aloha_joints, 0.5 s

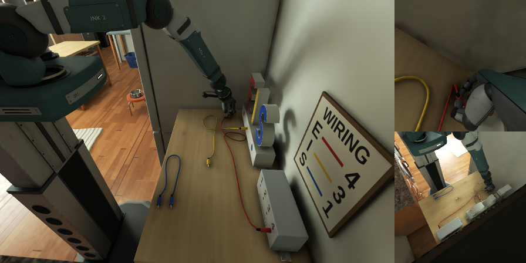R joints -32 80 66 4 -30, 624 344 4, 12 -28 -95, 56 81 -17, 0, tips 18 35 105, 19 56 108, 6 44 66. Torso joints 869. Base. Camera 503 -454 541, -5 78 -62, 100 5 -3
[-0.553, 1.392, 1.143, 0.072, -0.522, 0.00, 0.018, 0.035, 0.105, 0.019, 0.056, 0.108, 0.006, 0.044, 0.066, 0.869, 0.000, 0.000, 0.000]

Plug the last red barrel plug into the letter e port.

[-0.556, 1.302, 1.199, 0.128, -0.711, 0.00, 0.020, 0.051, 0.097, 0.022, 0.039, 0.097, 0.006, 0.044, 0.063, 0.869, 0.000, 0.000, 0.000]
